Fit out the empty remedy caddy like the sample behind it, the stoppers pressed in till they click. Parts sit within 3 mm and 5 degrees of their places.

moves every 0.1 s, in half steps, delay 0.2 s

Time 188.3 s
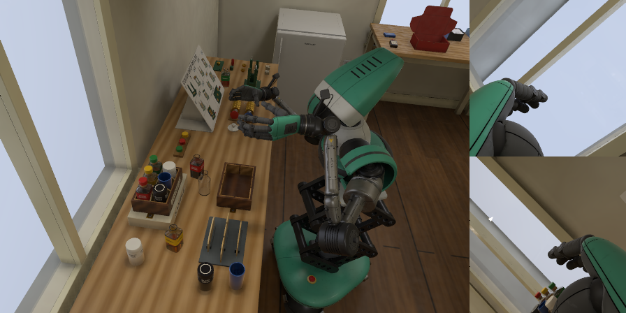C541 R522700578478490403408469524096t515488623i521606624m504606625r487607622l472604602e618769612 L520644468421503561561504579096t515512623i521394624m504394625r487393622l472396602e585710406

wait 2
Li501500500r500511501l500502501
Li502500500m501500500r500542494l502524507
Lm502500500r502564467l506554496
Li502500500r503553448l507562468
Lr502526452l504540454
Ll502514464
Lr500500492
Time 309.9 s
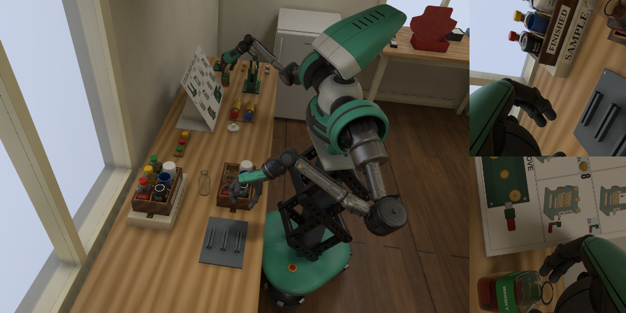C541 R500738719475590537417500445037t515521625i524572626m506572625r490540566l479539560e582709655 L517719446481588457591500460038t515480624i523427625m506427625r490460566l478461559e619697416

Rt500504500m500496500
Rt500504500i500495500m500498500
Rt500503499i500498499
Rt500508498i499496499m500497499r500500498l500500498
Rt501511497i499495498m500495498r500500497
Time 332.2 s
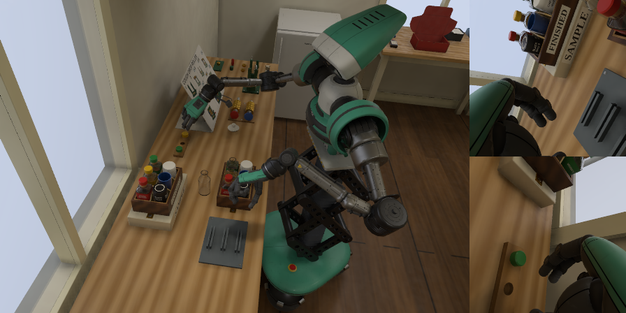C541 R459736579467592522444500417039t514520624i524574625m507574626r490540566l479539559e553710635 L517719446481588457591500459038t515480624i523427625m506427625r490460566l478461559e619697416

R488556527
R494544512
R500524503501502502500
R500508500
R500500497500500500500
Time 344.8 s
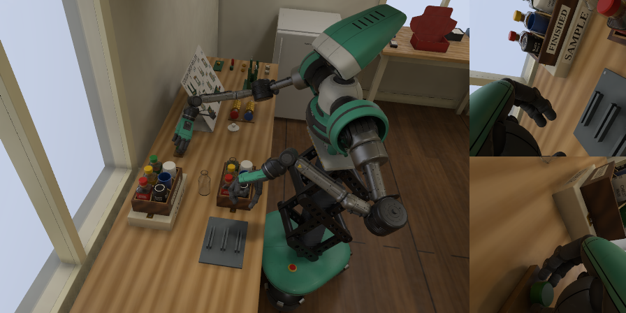C541 R450757560459591498504500400026t515526625i523567625m506567626r490541566l478539559e543712615 L517719446481588457591500460038t515480624i523427625m506427625r490460566l478461559e619697416

Ri500496500
Rt500505499i500499500m500498500
Rt501510498i500498499m500496499r500500498l501500498
Rt501509498r500500497
R500496500i499496499m500496499l501500497
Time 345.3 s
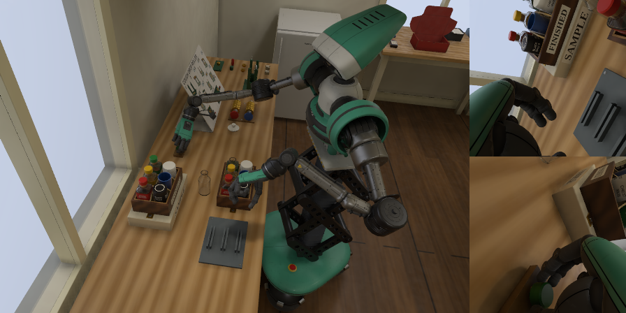C541 R450757560459591498504500400025t515526624i524565626m506567625r490541565l479539559e543712615 L517719446481588457591500460038t515480624i523427625m506427625r490460566l478461559e619697416

R500478500t501508499i499495499m500495499r500500497
R503456498t501510498r500500497l500500498
R512432486l500500498
R526418472r500500497l500500498
R543420452m499495498l501501498e500488520
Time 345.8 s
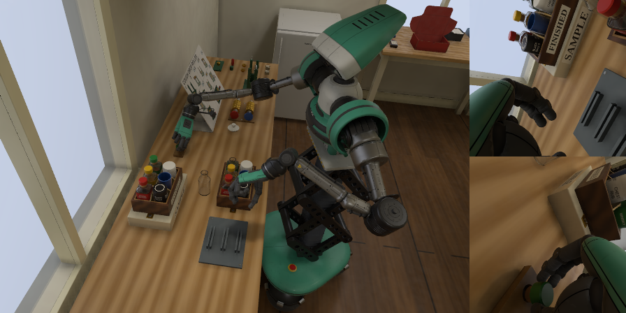C541 R450751560459591498504500400024t515527624i523564625m507567625r490540561l479539556e542710617 L517719446481588457591500460038t515480624i523427625m506427625r490460566l478461559e619697416

R558432435
R568444425r500501497l500501498
R574448423
R584454428502500499500l500501498
R590456433r500501499l500501499
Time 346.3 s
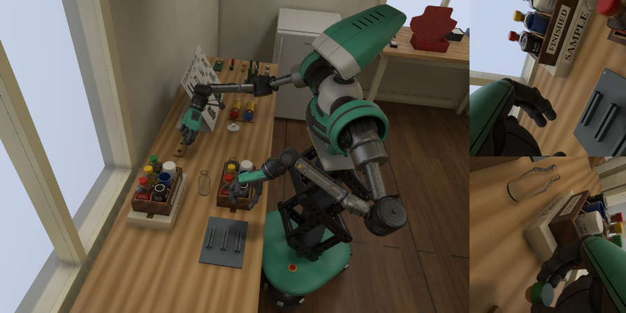C541 R464734545458591498504500400024t515527624i523564625m506566625r490541558l479541553e543709620 L517719446481588457591500460038t515480624i523427625m506427625r490460566l478461559e619697416

R593458441
R597458446
R602460452500500497500t500512497i499494498m500494498r499501499
R603464456t500513497i499493498
R601478458t500514497
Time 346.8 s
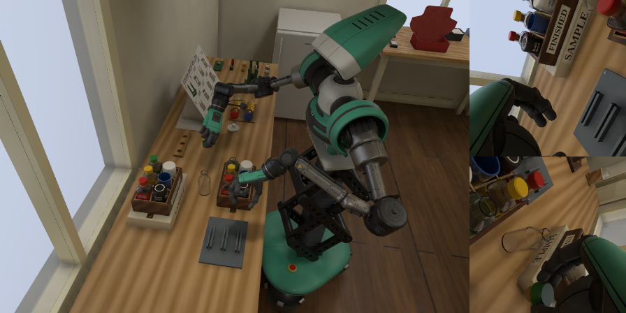C541 R487723530459591499504501400024t515527624i523564625m506566625r490542556l478542551e543711619 L517719446481588457591500460038t515480624i523427625m506427625r490460566l478461559e619697416

R592492462t501514496r500501500
R569516472502500499500m500493497
R542536483
R518542491t501511497i499494498m500494498
R506532498t501509498i500496499m500495499l500500499
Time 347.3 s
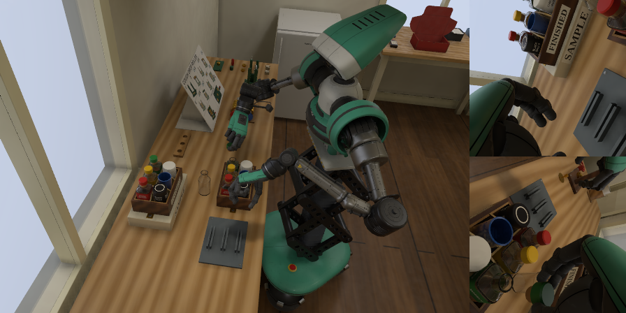C541 R510722521460592500503502400023t514527624i523564625m506566625r490543556l478542551e544714617 L517719446481588457591500460038t515480624i523427625m506427625r490460566l478461559e619697416

hold
R498504501
Rm500495498
R500500500
R500500500
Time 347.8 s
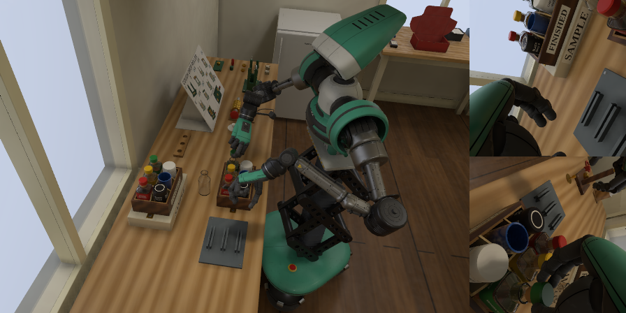C541 R511727520460592500503502400024t515527624i524564625m506567625r490543556l478542550e546716617 L517719446481588457591500460038t515480624i523427625m506427625r490460566l478461559e619697416

R497506500496500501500
R497510500491500502500
R498512501491500502500
R500510500
R500512500
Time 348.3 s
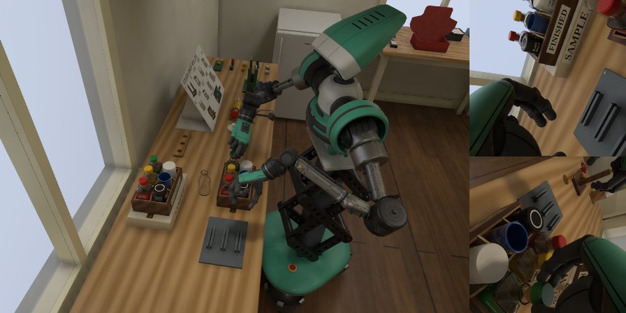C541 R510728520459591496503497400024t515527624i524564625m506566625r490543556l478542550e548717619 L517719446481588457591500459038t515480624i523427625m506427625r490460566l478461559e619697416

R500516500
R500518500
R500516500
R500510500
hold
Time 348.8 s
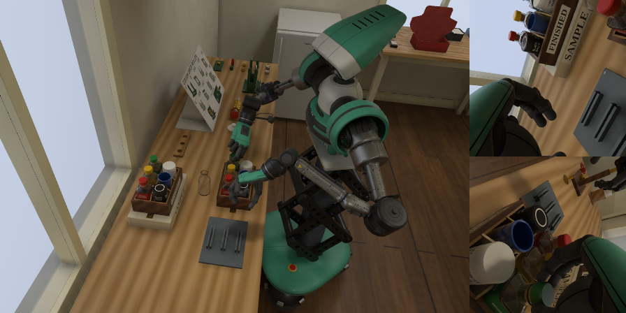C541 R510732520459591496503497400024t515527624i524564625m506566625r490543556l478542550e550718620 L517719446481588457591500460038t515480624i523427625m506427625r490460566l478461559e619697416

hold
Rt501507499i499497499m500496499
Rt500502500i500499500m500499500
Rt500499500i500501500m500501500
Rt500499500i500502500m500501500
Rt500498500i500502500m500502500
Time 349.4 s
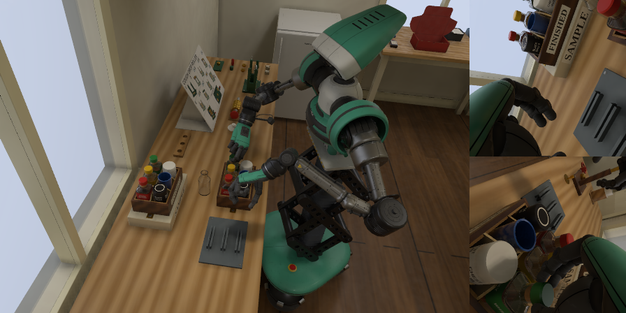C541 R510733520459591496503497400025t514526625i524564625m506567625r490543556l478542550e550719620 L517719446481588457591500460038t515480624i523427625m506427625r490460566l478461559e619697416

Rt500498500i500503500m500503500
Rt500495500i500507500m500506500r500499501l500499501
Ri500507500r500500503l501497503
Rt501497500r500499505l500499504
Rr500499503l501499503
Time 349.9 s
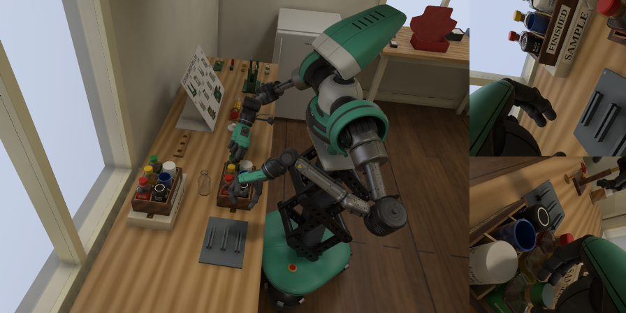C541 R510733520459591496503497400034t514522625i524570625m506572625r490543556l478541551e550719620 L517719446481588457591500460038t515480624i523427625m506427625r490460566l478461559e619697416

R500496500r500498506l501500506
R500482500
R500464500499500498500r500499504
R497458502494498492500r500500502l500500502
R495462504488498481500
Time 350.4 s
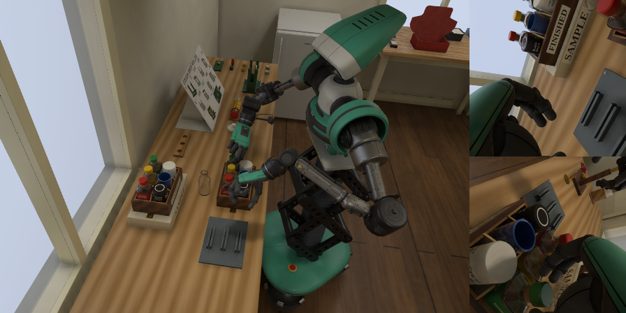C541 R510729520459591496503497400039t515520625i524573625m506574625r490541564l479539559e549718620 L517719446481588457591500460038t515480624i523427625m506427625r490460566l478461559e619697416

R494476505485496474500r500500501
R494486505484496469500
R494492505484496469500
R494494505482496471500
R494498505482496471500
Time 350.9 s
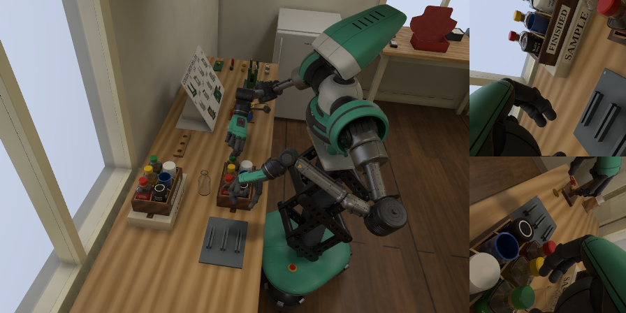C541 R510724520478596485504485401039t515520625i524573625m506574625r490541566l479539560e548717620 L517719446481588457591500459038t515480624i523427625m506427625r490460566l478461559e619697416

R494500505484496472500
R495500504485496474500
R497502502487496477500
R497500502491498482500
R497500502494498489500
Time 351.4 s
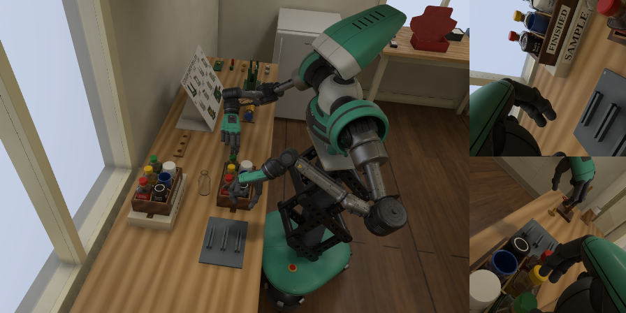C541 R509723521502595470503470405039t515520625i524573625m506574625r490541566l479539560e550719619 L517719446481588457591500460038t515480624i523427625m506427625r490460566l478461559e619697416

R498500501498498494500
hold
R500500500500500500500
hold
Ri500501500
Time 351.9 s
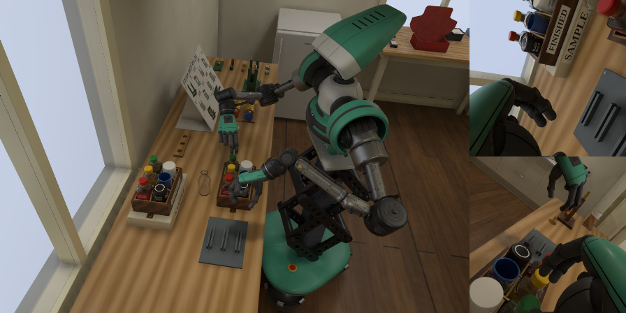C541 R509723521510594467502467406039t515520625i524573625m506574625r490541566l479539560e550720618 L517719446481588457591500460038t515480624i523427625m506427625r490460566l478461559e619697416

Rt515506500i501511500m500505501r500499501
Rt540525493i502532496m500526503r500498515l500499506
Rt552546478i502552486m499549497r496523547l497508529
Rt538562461i502556474m498564482r493575549l487541544
Rt504564454i501539476m498555473r492605515l481574527
Rt489543468l482574499
